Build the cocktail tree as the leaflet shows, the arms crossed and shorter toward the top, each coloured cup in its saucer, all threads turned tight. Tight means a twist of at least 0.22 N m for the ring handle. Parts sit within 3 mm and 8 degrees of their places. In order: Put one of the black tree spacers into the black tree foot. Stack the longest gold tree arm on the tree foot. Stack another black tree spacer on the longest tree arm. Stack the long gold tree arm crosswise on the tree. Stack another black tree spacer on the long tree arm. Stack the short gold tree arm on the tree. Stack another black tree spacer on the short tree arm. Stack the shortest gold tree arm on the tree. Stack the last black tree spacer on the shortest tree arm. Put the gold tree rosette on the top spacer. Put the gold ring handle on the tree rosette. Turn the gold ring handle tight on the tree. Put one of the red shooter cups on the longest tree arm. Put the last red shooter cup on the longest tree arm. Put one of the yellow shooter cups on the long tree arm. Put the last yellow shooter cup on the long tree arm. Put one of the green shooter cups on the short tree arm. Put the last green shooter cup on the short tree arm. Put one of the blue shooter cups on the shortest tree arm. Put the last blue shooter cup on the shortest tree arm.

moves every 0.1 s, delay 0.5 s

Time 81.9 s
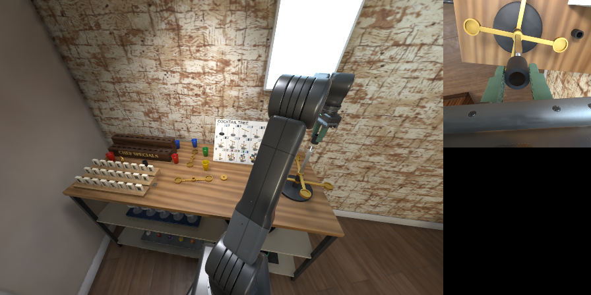C535 R610591394500600500497500600031e543527330 E509536

R499520499
R499525499500500500500
R499527499
R499525499
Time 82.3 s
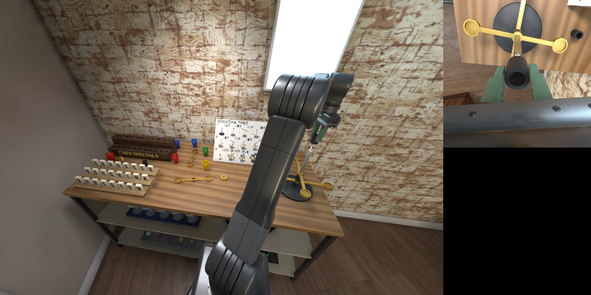C535 R610593394500600500497500600031e543527330 E509536

R498524499500500500500
R498524499
R499521499500500498500
R499516499500500495500
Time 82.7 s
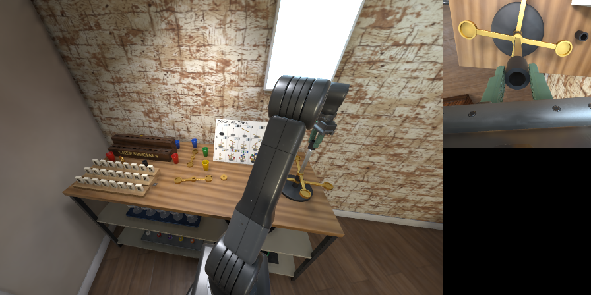C535 R610602394500600500497500600031e544528331 E509536

R500510499500500489500
R500507499500500484500
R500505499501500482500
R500504498501500482500
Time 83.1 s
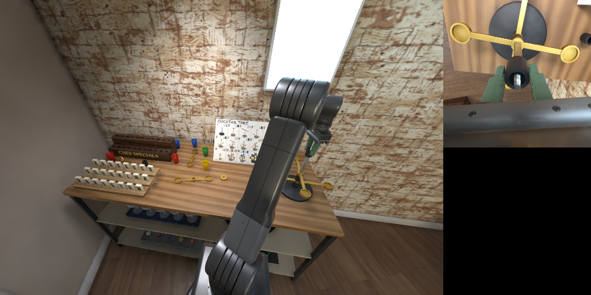C535 R610613394501600499497501600031e545529333 E509536

R501504498500500482500
R501504498500500482500
R501504498500500481500
R501503498500500481500
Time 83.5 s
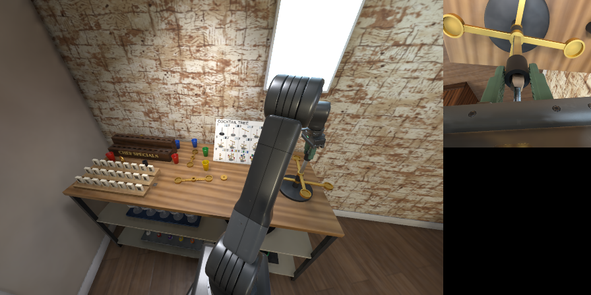C535 R611617394525597500497500600031e540526331 E509536

R501504498500500481500
R501505498501500482500
R501507498500501486500
R501510498500501490500
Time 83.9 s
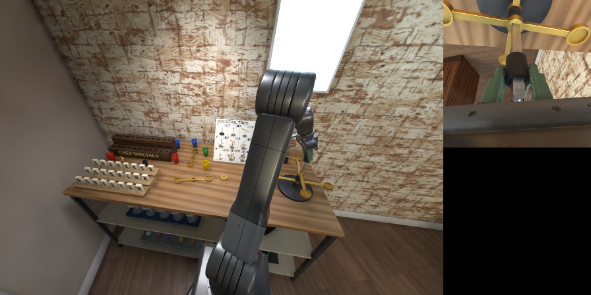C535 R611619394547588501497500600031e534524330 E509536

R501520498500500495500
R501529498500500500500
R501531498
R501528498500500501500
